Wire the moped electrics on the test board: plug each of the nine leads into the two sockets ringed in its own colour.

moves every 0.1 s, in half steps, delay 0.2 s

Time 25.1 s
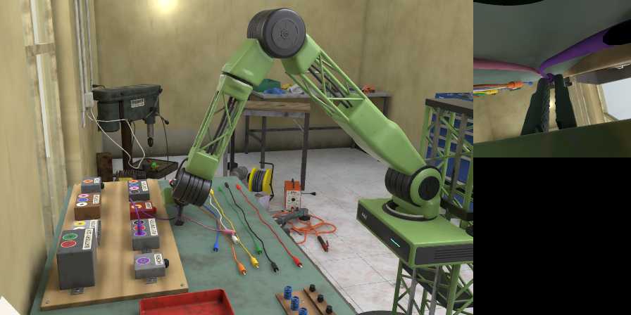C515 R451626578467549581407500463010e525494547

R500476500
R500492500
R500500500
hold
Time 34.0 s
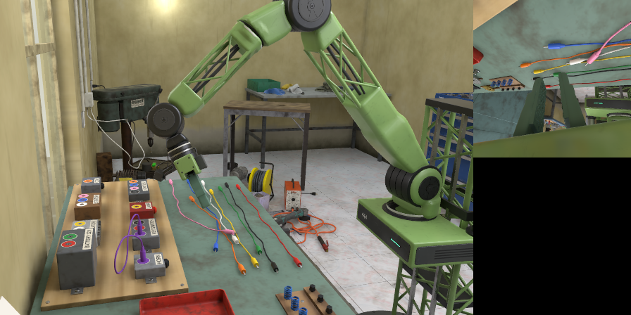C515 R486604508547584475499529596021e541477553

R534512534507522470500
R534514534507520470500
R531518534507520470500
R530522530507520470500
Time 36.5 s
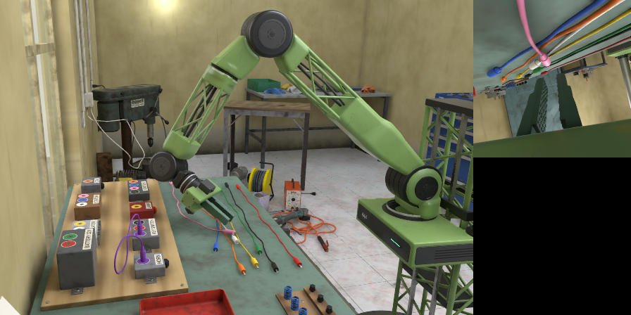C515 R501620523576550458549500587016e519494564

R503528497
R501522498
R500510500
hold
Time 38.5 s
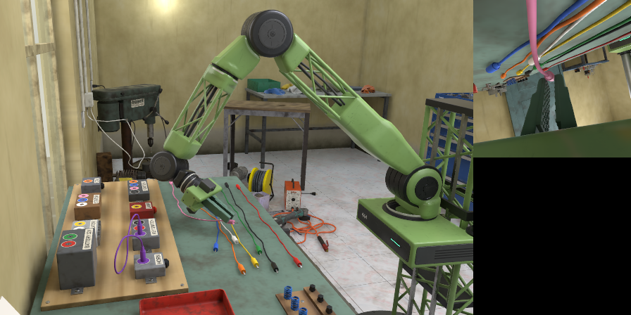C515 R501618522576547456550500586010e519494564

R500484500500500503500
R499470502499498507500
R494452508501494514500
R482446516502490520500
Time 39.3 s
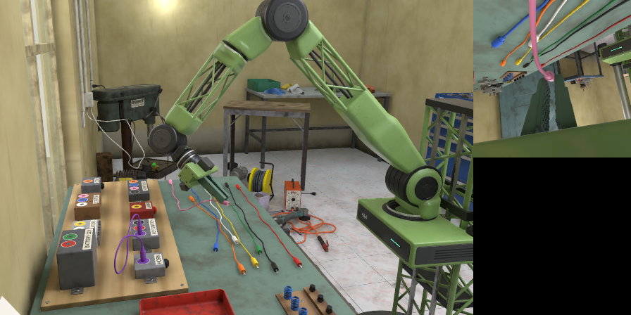C515 R496605527569561462543508590010e529484566

R437472554502484535500
R433478556502484535500
R433482556502484535500
R433486556502484535500
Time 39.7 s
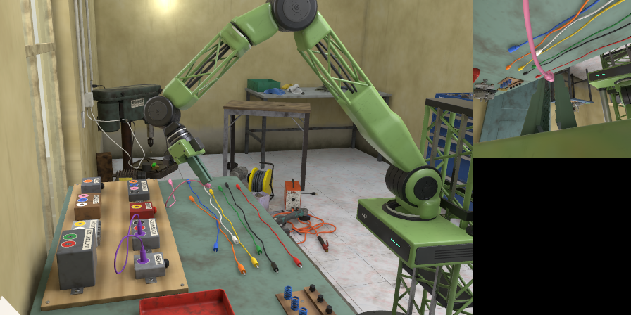C515 R482597538555578470529516594010e536477571

R431486557503484537500
R430490556503484537500
R427494556502484535500
R428496557502486535500
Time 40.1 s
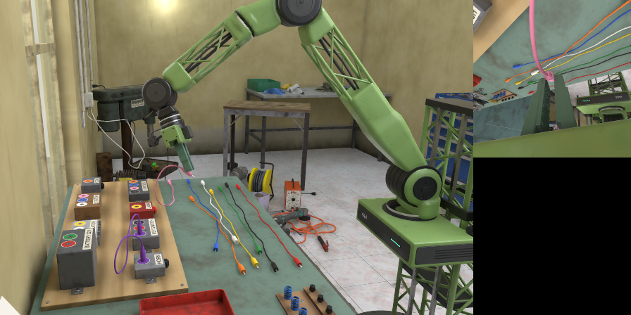C515 R467594550536590476512520597010e540473576

R430498556502486535500
R428500557503484537500
R427502556503484537500
R427504556503484537500
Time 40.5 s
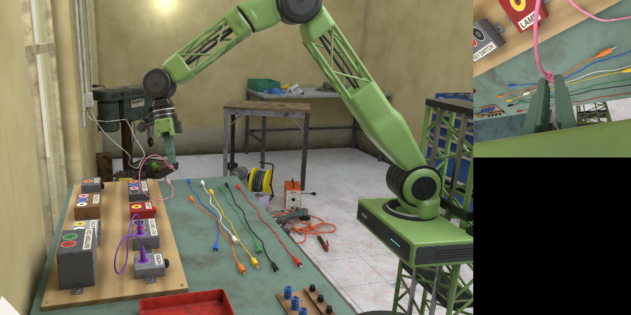C515 R452593562515597480496521598010e541471582

R427508556502484535500
R428514555502486535500
R427518556502486535500
R429524553500484537500
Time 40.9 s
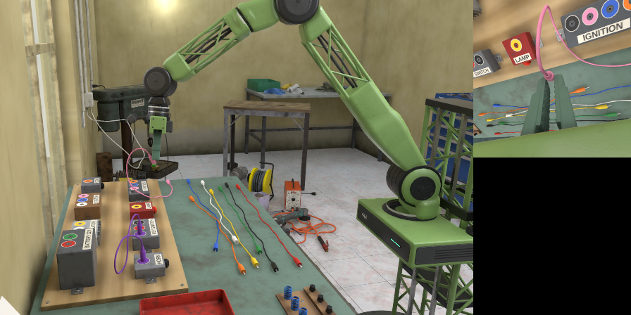C515 R436594574492598482479516596010e541472587

R432536550500484537500
R441548545502486535500
R460558529503488531500
R480558515501490527500
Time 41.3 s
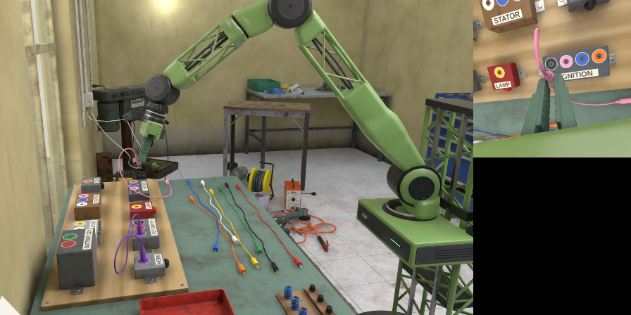C515 R421600585469593480464508593010e537474594

R493550505500492518500
R497542503501496508500
R500522500502500504500
hold
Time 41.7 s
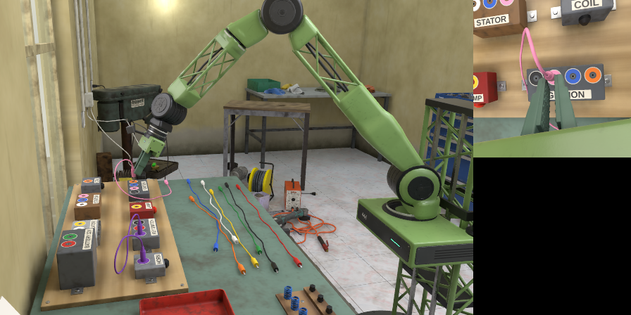C515 R417611588455587478457501590010e532479597

R501500498500500500500
R500500500
hold
hold
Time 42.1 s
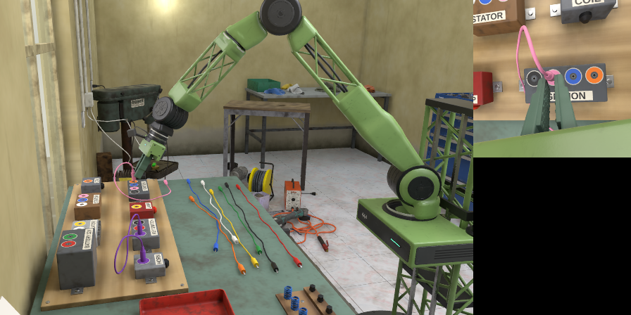C515 R417613588454586479457500590010e531479597

hold
hold
hold
R501512498501500498500
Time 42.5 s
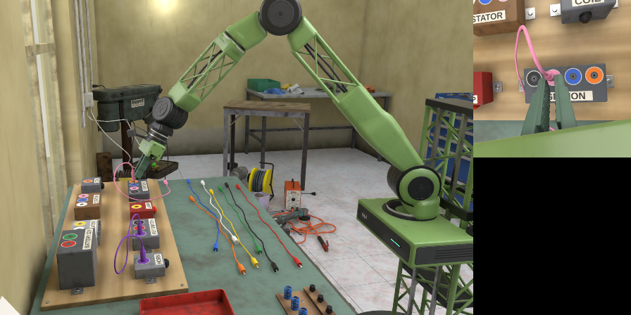C515 R417613588454586479457500590010e531480597

R501522498502500494500
R500524497
R500518500
R500516500
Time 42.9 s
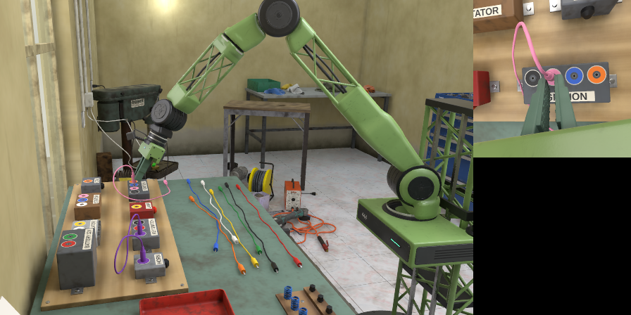C515 R417616588456588480457500590010e530481597

R500518500
R498520499
R497524497
R497528497
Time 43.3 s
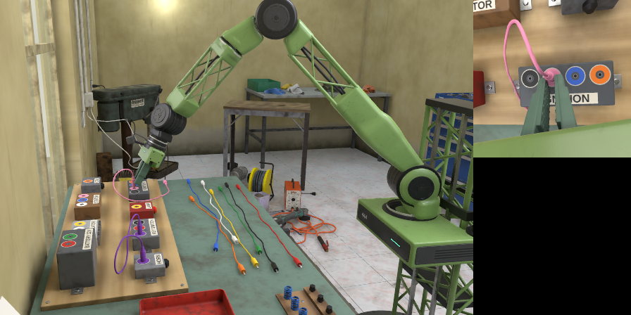C515 R417619588456588480457500590010e528482597

R496536499
R496536499
R496524499
R498510499
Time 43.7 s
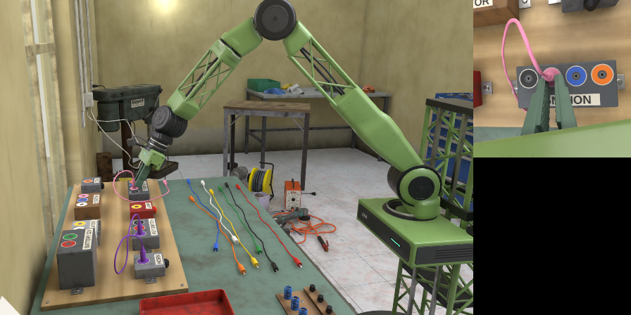C515 R417620587455587479457500590010e527483597

R500498500
R500496500
hold
hold
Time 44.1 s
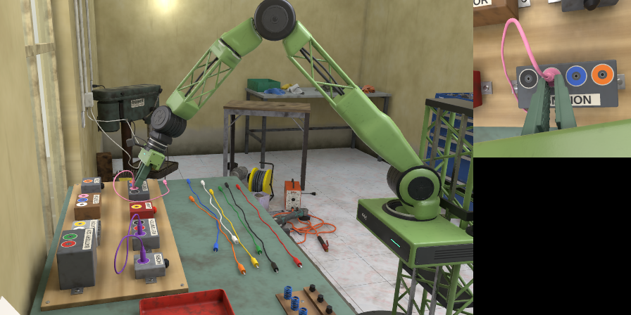C515 R417621588457588480457500590009e527483597

R500496500500500500512
hold
hold
hold
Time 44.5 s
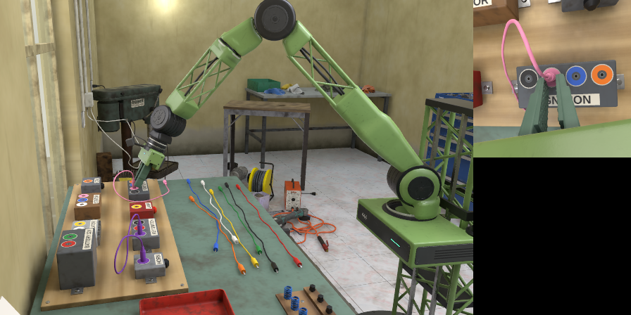C515 R417620588457588480457500590019e527483596

R502498501
R504494501
R506488502
R507484504503498500500
R510478506507494498500
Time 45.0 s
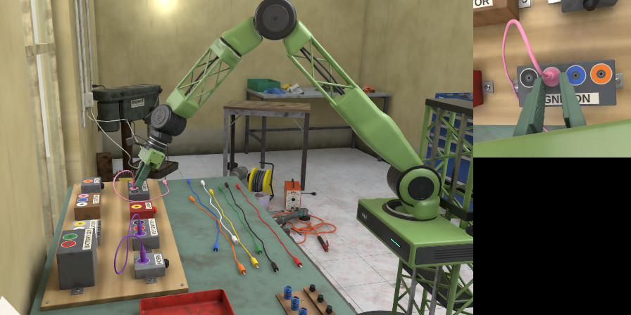C515 R418619588457588480457500590021e528483597

R515474507512490495500
R516470508518488491500
R518470510522484490500
R518472513526482488500
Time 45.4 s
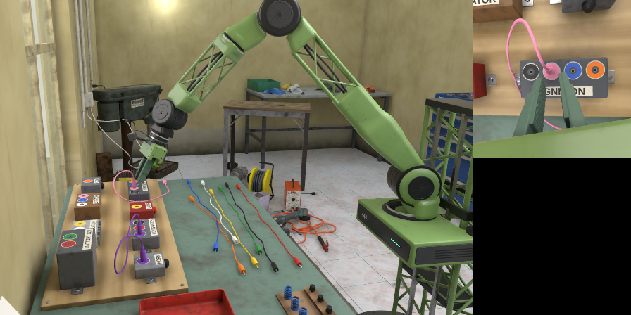C515 R420615589459590482454496588021e531480596

R519472518529480488500
R518474525530480486500
R521476531530480486500
R520480532530478486500
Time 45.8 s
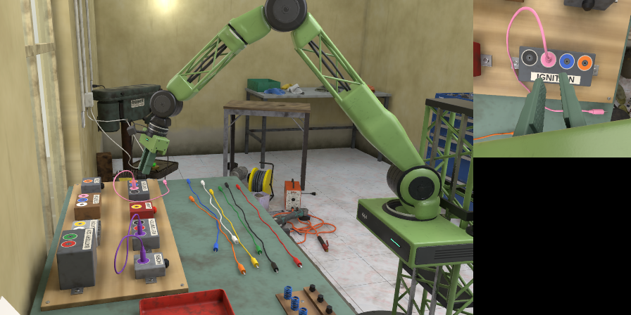C515 R424608592468595494442485580021e535476593

R519482534530478486500
R519484537530480486500
R519488537530480486500
R518488538530478486500
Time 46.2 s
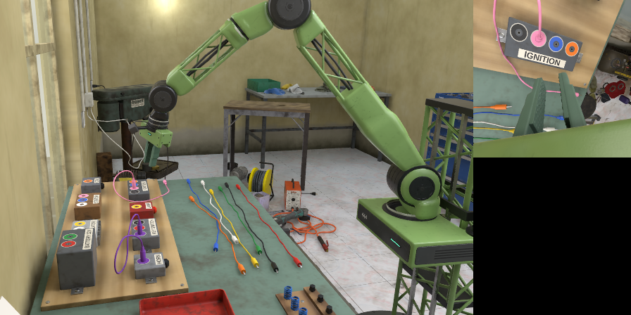C515 R428604599477597511428476565021e536475591

R516490540530478486500
R516492540532480487500
R515494538532480487500
R515498538530478486500
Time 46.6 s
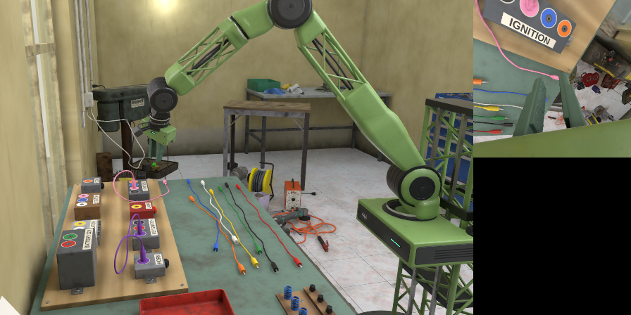C515 R432601607484594529416471546021e537475590

R516498540530478486500
R513498540530480486523
R512500539530480486500
R512504539530480486500
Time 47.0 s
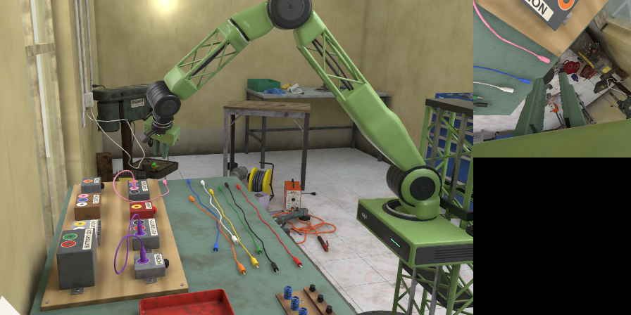C515 R435600616486587547407472525021e536475588

R513506537532478487500
R513508537532478487500
R512512536530480486500
R509516533530480486500
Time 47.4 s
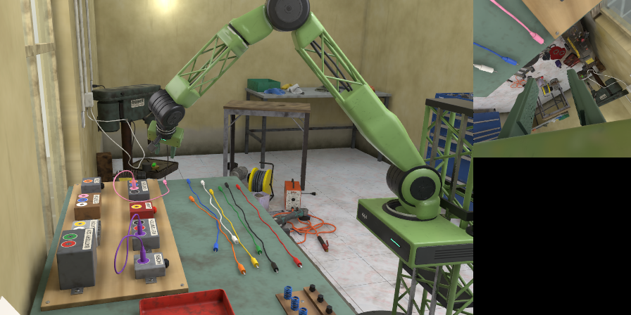C515 R438601624486576564403478504044e534477587

R507522529530478486500
R506524521529480488500
R501528511526482488500
R499528502521486491500
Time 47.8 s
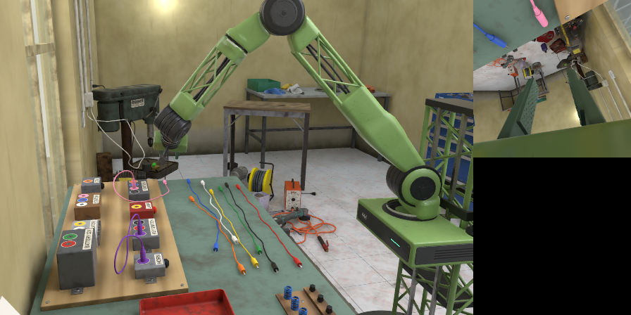C515 R440604631481562576402489485044e531480586

R500520500514492496500
R500512500507496498500
R500506500
hold
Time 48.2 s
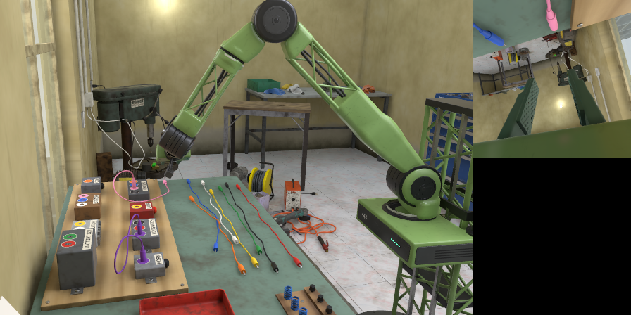C515 R440609633477551583404499474044e525485584

R500500500500500500500
hold
R500500500500500500474
hold
hold
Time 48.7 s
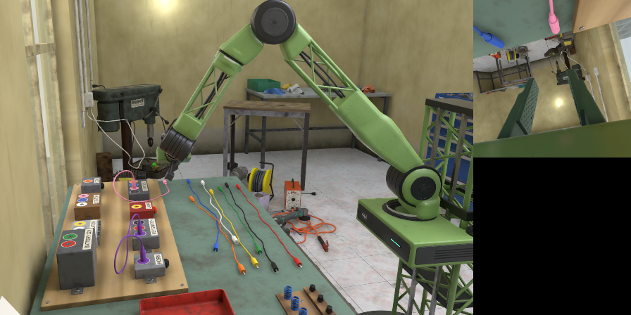C515 R440610633476550583404500473044e525486584

hold
hold
hold
R496500499500496500500
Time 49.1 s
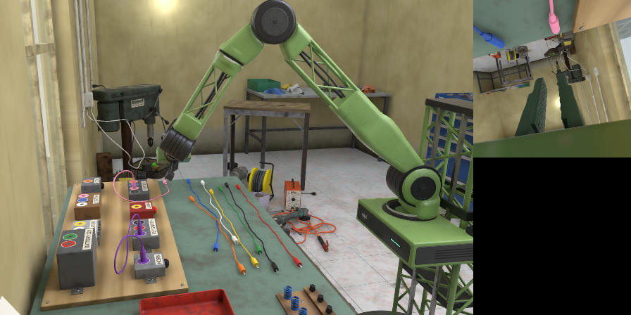C515 R440610633476550583404500473018e525486584

R485500496501488498500
R477500494501480498500
R474500494500476500500
R477506494500478500500
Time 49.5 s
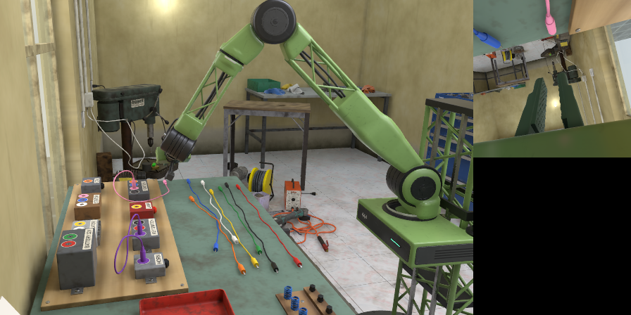C515 R438610632472550582406500467018e525486584

R487524497
R496542499500496500500
R500546500
R500544500
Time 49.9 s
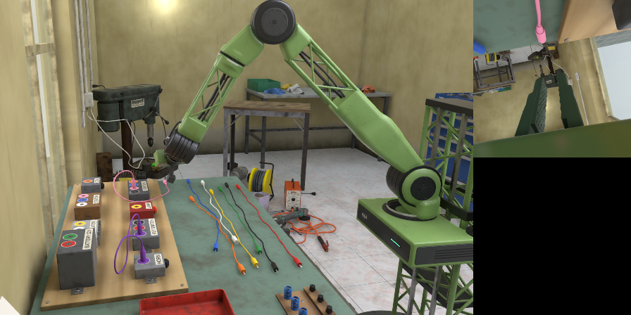C515 R434614631462550578410501456018e524486585

R500544500
R500540500
R500534500
R500530500
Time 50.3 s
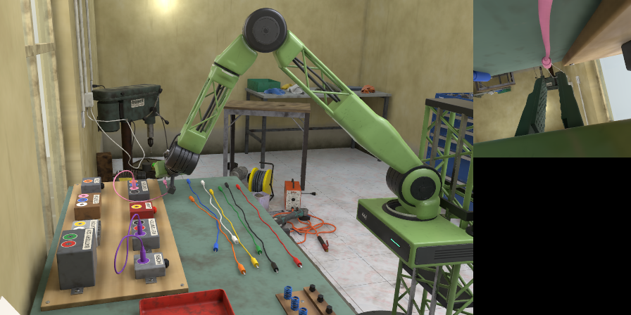C515 R434623631462550578410500456018e519492585

R501516498
R500506500
R500504500
R500504500500500500482
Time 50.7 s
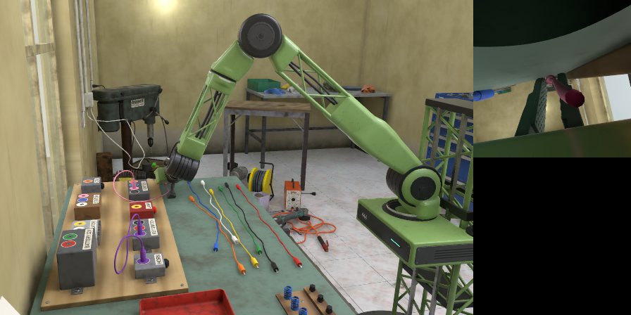C515 R434628631462550578410500456018e516496584

hold
hold
R500502500
hold
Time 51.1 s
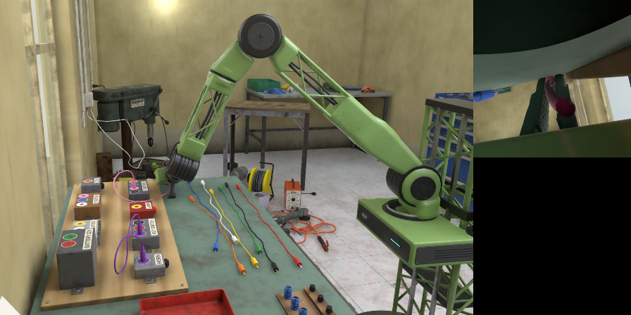C515 R434628631462550578410500456011e515496584

hold
hold
hold
R500490500497500500500
R501478498494502500500
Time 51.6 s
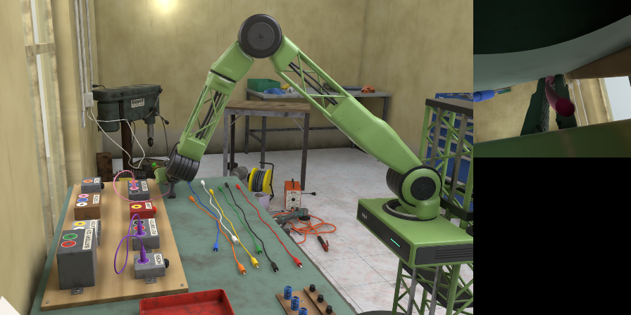C515 R434628631462550578410500456010e515496584

R497462495487508503500
R492454488480512502500
R485450477473516504500
R477452465469516506500
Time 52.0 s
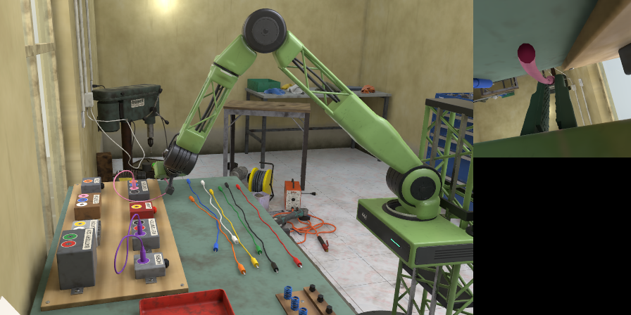C515 R433622630464554576409496460010e519492585

R471460457469518506500
R469464453468518504500
R466468450468518504500
R466470448468518504500
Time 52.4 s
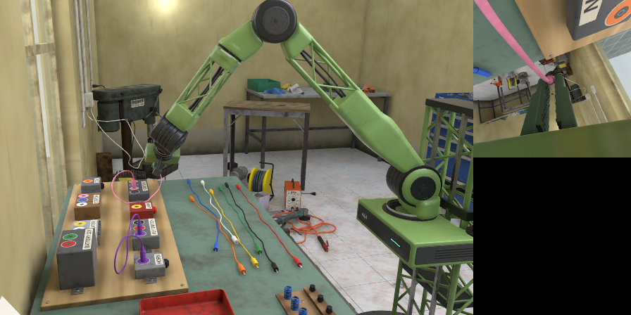C515 R429613623471569567405486474010e525485585

R464476446468518504500
R464476446468518507500
R463478445468518507500
R463480445468518504500
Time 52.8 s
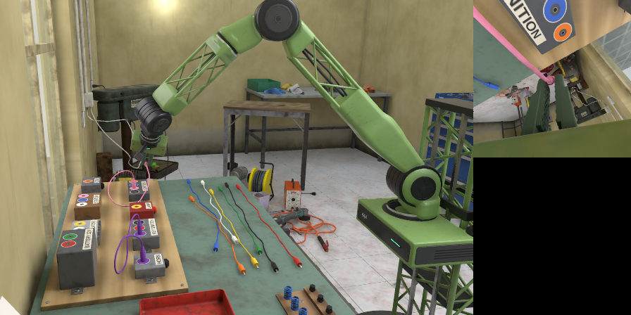C515 R421607611477582552403478491010e527484584

R461482444468518504500
R461484444466518506500
R462484442466520506500
R461486444469520506500
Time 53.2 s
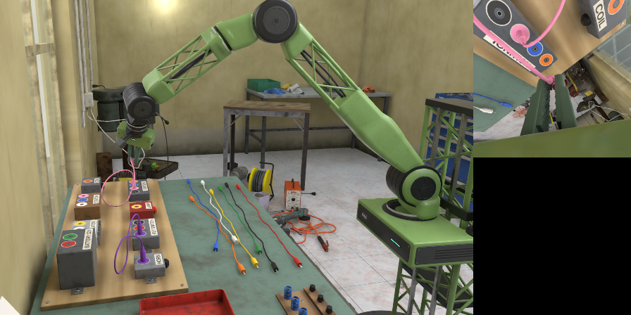C515 R413602599480592534404475510010e526485583

R461488441469518506500
R461490441466518506500
R459490443466518506500
R459492443466518506500
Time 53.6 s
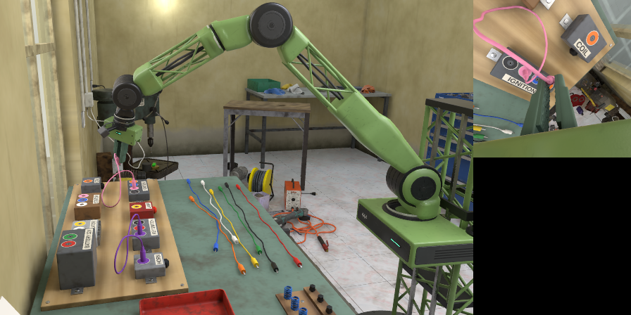C515 R404599586480597515408476530010e522488583

R459496440468518507500
R459498440468518507500
R459504440468518504500
R459508443468518504500
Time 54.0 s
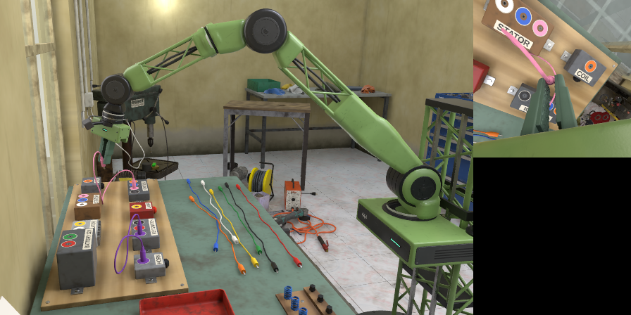C515 R396598573476597495414481548010e519492583

R461520444466518506500
R466532450468518507500
R479544469472516505500
R493548486476514504500
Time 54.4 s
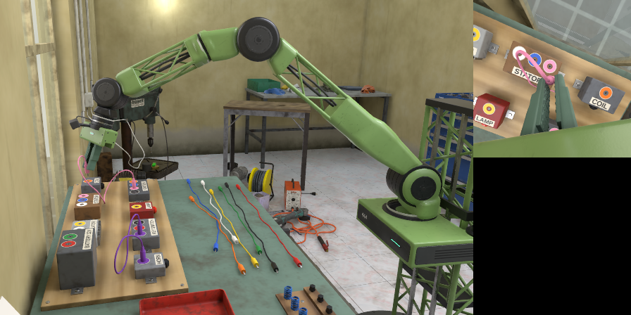C515 R387600561471592475422492562010e514498583

R498542499485510503500
R500532500492506501500
hold
R502504501
